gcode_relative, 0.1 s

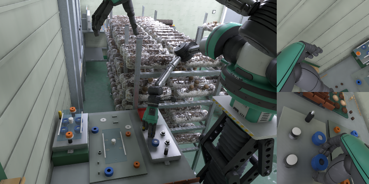R 325 -193 57, 1 -1 -100, 39 92 0, 42, tips 15 18 125, 24 75 126, 6 75 126, -10 43 57, -21 40 52. L 533 -50 605, 0 0 -100, -100 0 0, 96, tips 15 12 123, 21 -106 124, 4 -106 125, -13 -107 122, -28 -104 102. Base. Camera 603 526 720, -22 -85 -48, -97 22 6

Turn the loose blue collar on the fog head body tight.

T1 G91 G1 X-0.3 Y0.0 Z0.4 A0.1 B0.0 C10.8 S42.0
T1 M100 (ring) 0.0 -0.5 1.8
T1 M100 (little) -0.4 0.3 1.2
